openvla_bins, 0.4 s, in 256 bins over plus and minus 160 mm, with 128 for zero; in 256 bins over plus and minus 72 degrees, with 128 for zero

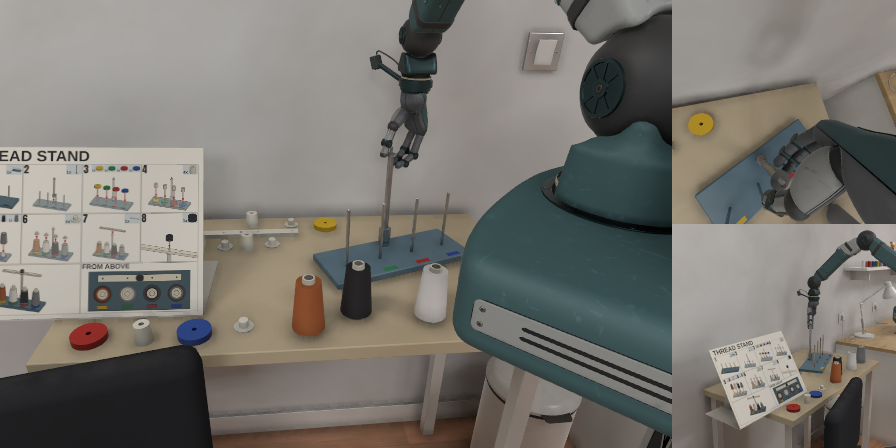R 115 -140 982, -50 87 2, 61 34 71, 29, tips 15 24 124, 24 69 125, 6 69 125. Base. Camera 1309, 3 -90 -44

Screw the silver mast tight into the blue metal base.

127 128 128 130 54 91 78 128 128 128 128 128 128 128 128 128 128 128 128
